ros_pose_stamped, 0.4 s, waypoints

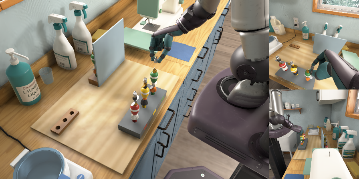R 373 -26 1086, -9 49 -87, 98 17 0, 2, tips 16 34 124, 16 58 126, 6 44 66, -10 41 59, -21 40 54. Base. Camera 11 580 1608, 43 -57 -70, -79 -61 0
pose: {position: {x: 0.3733, y: -0.0263, z: 1.0858}, orientation: {x: -0.621, y: -0.740, z: -0.165, w: 0.198}}
gripper: {position: 0.0019}
thumb: {thumb_x: 0.0157, thumb_y: 0.0341, thumb_z: 0.1245}
index: {index_x: 0.0162, index_y: 0.0584, index_z: 0.1261}
middle: {middle_x: 0.0061, middle_y: 0.0436, middle_z: 0.0665}
ring: {ring_x: -0.0099, ring_y: 0.0410, ring_z: 0.0593}
little: {little_x: -0.0215, little_y: 0.0403, little_z: 0.0539}
base: {forward: 0.0000, left: 0.0000, turn_left: 0.000}

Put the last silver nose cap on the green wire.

pose: {position: {x: 0.3660, y: -0.0119, z: 1.0782}, orientation: {x: -0.621, y: -0.740, z: -0.166, w: 0.198}}
gripper: {position: 0.0000}
thumb: {thumb_x: 0.0164, thumb_y: 0.0406, thumb_z: 0.1226}
index: {index_x: 0.0170, index_y: 0.0521, index_z: 0.1243}
middle: {middle_x: 0.0060, middle_y: 0.0435, middle_z: 0.0663}
ring: {ring_x: -0.0100, ring_y: 0.0412, ring_z: 0.0590}
little: {little_x: -0.0211, little_y: 0.0400, little_z: 0.0543}
base: {forward: 0.0000, left: 0.0001, turn_left: 0.000}
